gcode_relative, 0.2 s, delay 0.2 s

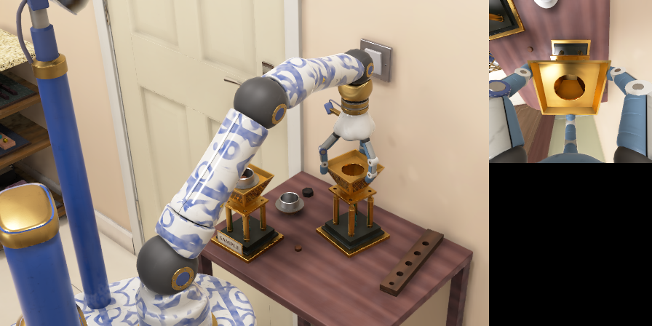R 565 215 196, -1 -1 -100, 94 -33 0, 102, tips 0 -66 146, 51 29 146, -45 26 147. Camera -175 -1080 1171, 29 79 -54, 92 -38 -5

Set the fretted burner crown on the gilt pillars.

G91 G1 X0.4 Y0.0 Z-5.1 A0.0 B0.0 C0.0 S87.0
